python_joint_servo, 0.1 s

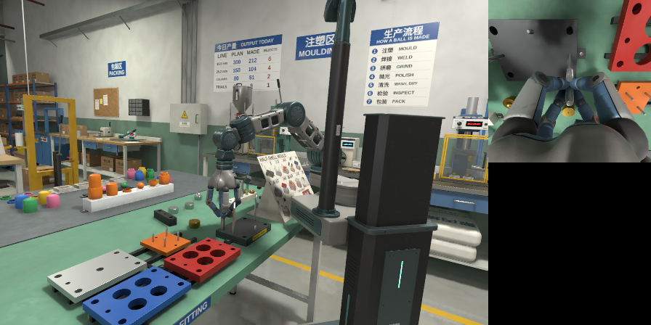R joints -4 -102 46 71 0 63 19, 89 478 889, 0 0 -100, 4 100 0, 7, tips 0 -13 155, 13 0 155, 0 13 155, -13 0 155. Torso joints 579. Base. Camera -813 650 1207, 96 -26 -15, -25 -97 5
arm.servo_j([-0.078, -1.776, 0.799, 1.239, -0.006, 1.105, 0.331])
arm.gripper.move(0.007)
arm.move_thumb(0.000, -0.013, 0.155)
arm.move_index(0.013, 0.000, 0.155)
arm.move_middle(0.000, 0.013, 0.155)
arm.move_ring(-0.013, 0.000, 0.155)
torso.move(0.579)
base.move(0.000, 0.000, 0.000)

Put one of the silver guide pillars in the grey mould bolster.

arm.servo_j([-0.079, -1.775, 0.803, 1.239, -0.006, 1.101, 0.332])
arm.gripper.move(0.000)
arm.move_thumb(0.000, 0.000, 0.148)
arm.move_index(-0.007, 0.000, 0.142)
arm.move_middle(0.000, -0.007, 0.142)
arm.move_ring(0.008, 0.000, 0.142)
